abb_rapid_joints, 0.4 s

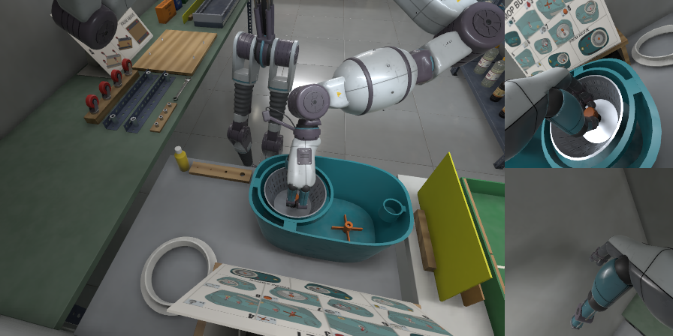R joints 74 14 -27 119 10 -102 99, 725 -32 779, 68 60 -43, 70 -71 11, 119, tips 21 -14 152, 30 130 154, 6 130 155. L joints 38 62 -55 120 19 -74 79, 567 328 135, 1 1 -100, -93 -37 -1, 16, tips 26 -40 153, 34 -78 155, 8 -75 154. Torso joints 552. Camera 973 385 749, -57 -26 -78, -38 92 -2
T_ROB_R: MoveAbsJ [74.4,13.9,-26.8,119.2,10.3,-102.1,99.4], vmax, fine, tool0;
T_ROB_R: g_MoveTo 119.0;
T_ROB_R: Set_thumb [21.3,-13.6,151.9];
T_ROB_R: Set_index [29.9,129.6,153.6];
T_ROB_R: Set_middle [5.8,130.3,154.5];
T_ROB_L: MoveAbsJ [38.1,62.1,-54.5,119.6,19.4,-74.2,79.5], vmax, fine, tool0;
T_ROB_L: g_MoveTo 16.0;
T_ROB_L: Set_thumb [25.6,-39.7,152.8];
T_ROB_L: Set_index [34.2,-77.7,154.6];
T_ROB_L: Set_middle [8.4,-74.5,153.7];
Set_torso [551.8];

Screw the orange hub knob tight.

T_ROB_R: MoveAbsJ [74.6,13.9,-26.8,119.2,10.3,-102.2,99.4], vmax, fine, tool0;
T_ROB_R: Set_thumb [21.2,-13.5,151.9];
T_ROB_L: MoveAbsJ [38.1,62.1,-54.5,119.6,19.3,-74.2,79.5], vmax, fine, tool0;
T_ROB_L: g_MoveTo 1.6;
T_ROB_L: Set_thumb [20.5,-70.7,139.8];
T_ROB_L: Set_index [31.3,-60.5,148.6];
T_ROB_L: Set_middle [8.4,-63.4,148.7];
